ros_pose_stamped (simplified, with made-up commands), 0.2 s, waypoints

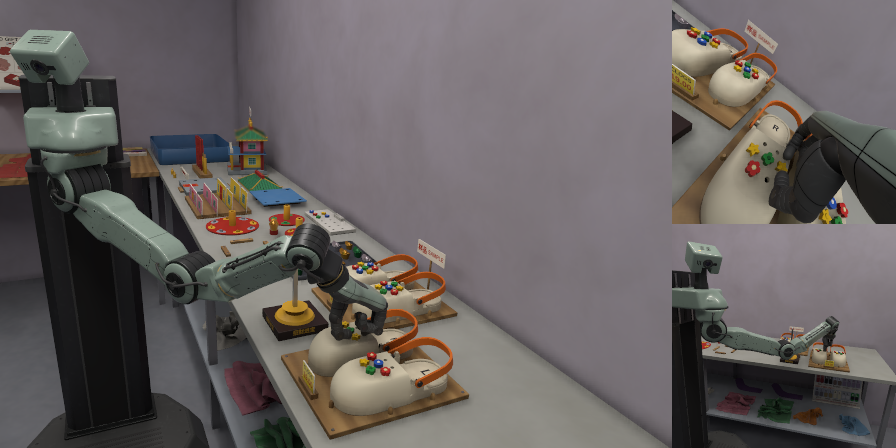R 633 515 83, 0 0 -100, 2 100 0, 10, tips 22 35 129, 24 76 131, 8 52 82, -13 50 73. Base. Camera 1477 63 667, -86 40 -33, 41 91 4
pose: {position: {x: 0.6334, y: 0.5154, z: 0.0828}, orientation: {x: -0.010, y: -1.000, z: 0.000, w: 0.002}}
gripper: {position: 0.0100}
thumb: {thumb_x: 0.0225, thumb_y: 0.0350, thumb_z: 0.1290}
index: {index_x: 0.0240, index_y: 0.0757, index_z: 0.1310}
middle: {middle_x: 0.0083, middle_y: 0.0524, middle_z: 0.0815}
ring: {ring_x: -0.0131, ring_y: 0.0503, ring_z: 0.0726}
base: {forward: 0.0000, left: 0.0000, turn_left: 0.000}

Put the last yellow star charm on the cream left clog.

pose: {position: {x: 0.6335, y: 0.5155, z: 0.0856}, orientation: {x: -0.010, y: -1.000, z: 0.000, w: 0.002}}
gripper: {position: 0.0112}
thumb: {thumb_x: 0.0225, thumb_y: 0.0351, thumb_z: 0.1290}
index: {index_x: 0.0232, index_y: 0.0771, index_z: 0.1311}
middle: {middle_x: 0.0083, middle_y: 0.0525, middle_z: 0.0885}
ring: {ring_x: -0.0132, ring_y: 0.0493, ring_z: 0.0786}
base: {forward: 0.0002, left: 0.0000, turn_left: 0.000}
